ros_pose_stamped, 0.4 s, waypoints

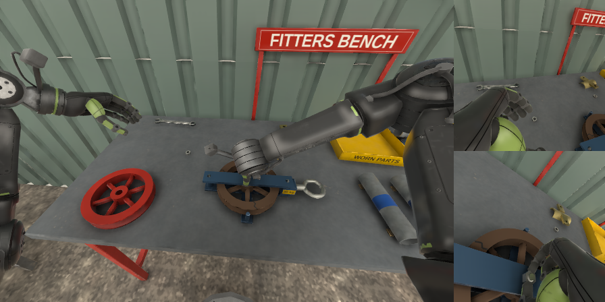R 445 -125 56, -1 0 -100, 88 -48 -1, 7, tips 17 31 107, 18 60 109, 7 45 63, -10 42 56, -22 42 51. L 535 211 242, -13 -67 -74, -98 19 -1, 58, tips 15 -10 124, 21 -83 125, 4 -83 125, -12 -84 122, -27 -86 109. Base. Head -7 42. Camera 105 -9 496, 74 -9 -67, -12 -99 0
right_pose: {position: {x: 0.4451, y: -0.1247, z: 0.0562}, orientation: {x: -0.860, y: -0.509, z: 0.005, w: 0.002}}
right_gripper: {position: 0.0070}
right_thumb: {thumb_x: 0.0171, thumb_y: 0.0308, thumb_z: 0.1069}
right_index: {index_x: 0.0178, index_y: 0.0604, index_z: 0.1086}
right_middle: {middle_x: 0.0066, middle_y: 0.0453, middle_z: 0.0628}
right_ring: {ring_x: -0.0104, ring_y: 0.0421, ring_z: 0.0562}
right_little: {little_x: -0.0221, little_y: 0.0421, little_z: 0.0510}
left_pose: {position: {x: 0.5345, y: 0.2115, z: 0.2422}, orientation: {x: 0.591, y: -0.720, z: 0.233, w: 0.279}}
left_gripper: {position: 0.0577}
left_thumb: {thumb_x: 0.0151, thumb_y: -0.0104, thumb_z: 0.1243}
left_index: {index_x: 0.0209, index_y: -0.0833, index_z: 0.1253}
left_middle: {middle_x: 0.0041, middle_y: -0.0830, middle_z: 0.1254}
left_ring: {ring_x: -0.0124, ring_y: -0.0842, ring_z: 0.1217}
left_little: {little_x: -0.0275, little_y: -0.0859, little_z: 0.1090}
base: {forward: 0.0000, left: 0.0000, turn_left: 0.000}
head: {pan: -0.123, tilt: 0.730}

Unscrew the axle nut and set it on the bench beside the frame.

right_pose: {position: {x: 0.4475, y: -0.1239, z: 0.0536}, orientation: {x: -0.600, y: -0.800, z: 0.001, w: 0.007}}
right_gripper: {position: 0.0000}
right_thumb: {thumb_x: 0.0180, thumb_y: 0.0381, thumb_z: 0.1024}
right_index: {index_x: 0.0201, index_y: 0.0472, index_z: 0.1015}
right_middle: {middle_x: 0.0066, middle_y: 0.0446, middle_z: 0.0624}
right_ring: {ring_x: -0.0102, ring_y: 0.0419, ring_z: 0.0565}
right_little: {little_x: -0.0217, little_y: 0.0421, little_z: 0.0508}
left_pose: {position: {x: 0.5350, y: 0.2106, z: 0.2422}, orientation: {x: 0.591, y: -0.720, z: 0.232, w: 0.279}}
left_thumb: {thumb_x: 0.0152, thumb_y: -0.0101, thumb_z: 0.1243}
left_index: {index_x: 0.0209, index_y: -0.0830, index_z: 0.1258}
left_middle: {middle_x: 0.0041, middle_y: -0.0830, middle_z: 0.1255}
left_ring: {ring_x: -0.0125, ring_y: -0.0840, ring_z: 0.1217}
